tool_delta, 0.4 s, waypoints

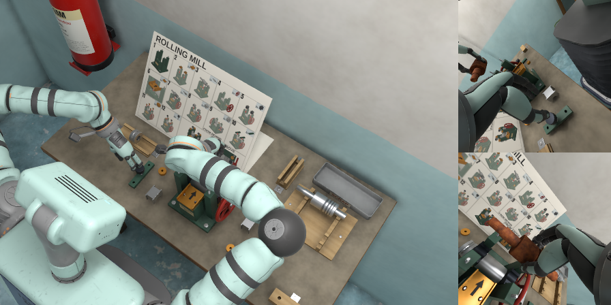R -60 1111 627, 0 100 0, 60 0 80, 34, tips 12 15 105, 20 61 105, 3 63 105. L -296 1202 673, 0 100 0, -81 0 59, 36, tips 13 -15 105, 18 -63 105, 3 -64 105. Base. Camera 1335, -1 86 51, 100 1 0

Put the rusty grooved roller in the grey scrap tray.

R433552523500500500486t506544480i497470488m500483494 L499499500500500499501t500500500i500499500m500500500 B500500500
